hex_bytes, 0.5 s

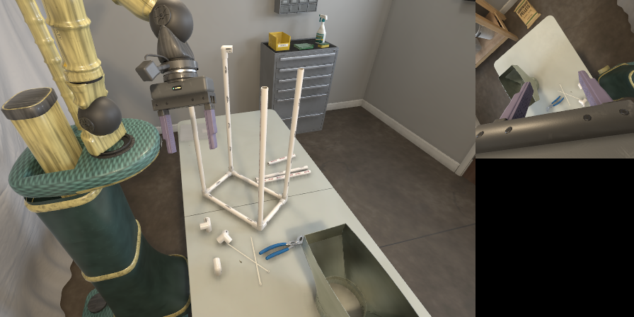R -98 277 403, 10 88 -46, -98 18 12, 76. Camera 919, -2 61 79, 100 3 0

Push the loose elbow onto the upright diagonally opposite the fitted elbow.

57E794D81831665B5B4F2
